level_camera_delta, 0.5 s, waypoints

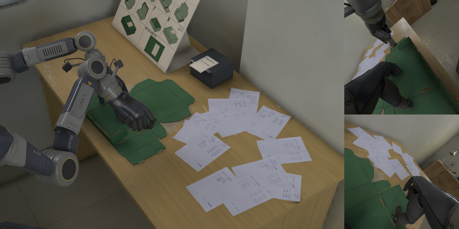R -103 1003 1050, 9 100 -4, 91 -10 -39, 29, tips 16 16 107, 16 77 108, 6 44 75, -10 40 66, -22 39 60. L -208 1043 1194, 2 100 0, -69 1 73, 84, tips 15 3 125, 21 -97 125, 4 -96 125, -12 -97 122, -28 -97 106. Base. Camera 1060, 0 67 74, 100 0 0

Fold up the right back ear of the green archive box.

R562533519510513518499t500500500i499499500m500500500r500499500l501500500 L497510499502501504501t501501499i500499500m501499501r500500500l500499500 B500500500
